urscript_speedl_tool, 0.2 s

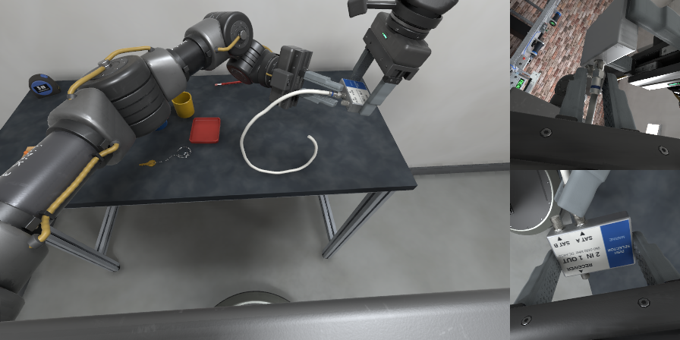R 201 299 381, -21 98 -2, -5 1 100, 74. L 146 293 373, 78 -7 -62, 20 -92 34, 18. Camera 1343, 0 82 57, 100 0 0

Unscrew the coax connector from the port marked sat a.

speedl(in_tool([0.000, 0.000, 0.000, 0.00, 0.00, 0.00]), a=5) # right
rq_move(105) # right
speedl(in_tool([0.001, 0.001, 0.002, 0.73, -0.02, 0.73]), a=5) # left
rq_move(212) # left
